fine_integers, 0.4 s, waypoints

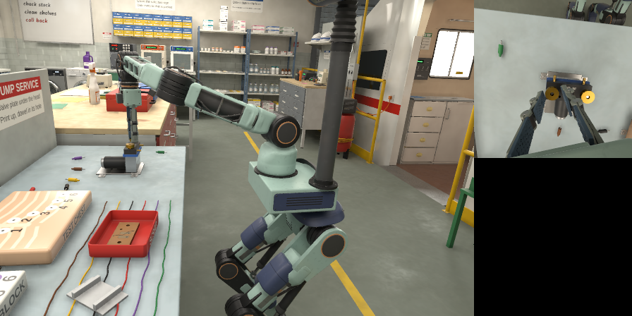R 523 -295 129, -1 0 -100, -29 96 1, 40. Base. Camera 397 1007 455, -21 -93 -31, -98 21 5
52301,-29542,12874,4632,-30971,-57,3966,0,0,0

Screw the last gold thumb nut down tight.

52269,-29541,12912,18036,-25607,-9,3970,-12,0,0
